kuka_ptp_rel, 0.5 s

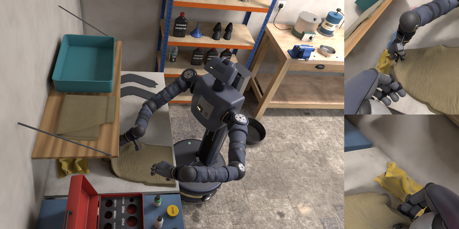R joints 61 6 -49 73 0 -86 59, 726 -81 858, 28 -11 -96, 90 -32 30, 2, tips 16 42 122, 22 59 125, 4 59 125, -13 55 122, -27 56 109. L joints 90 46 -65 66 116 -85 -51, 613 249 1003, 4 -14 -99, -26 95 -14, 50, tips 15 -15 124, 21 -79 125, 4 -79 125, -12 -80 122, -28 -81 109. Torso joints 554. Base. Camera 1113 750 2204, -47 -49 -73, -80 58 13

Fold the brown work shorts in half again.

R: PTP_REL {A1 -0.78, A2 0.85, A3 -1.21, A4 10.30, A5 -3.35, A6 -5.48, A7 0.70}
R: GRIP(0.0)
L: GRIP(50.1)
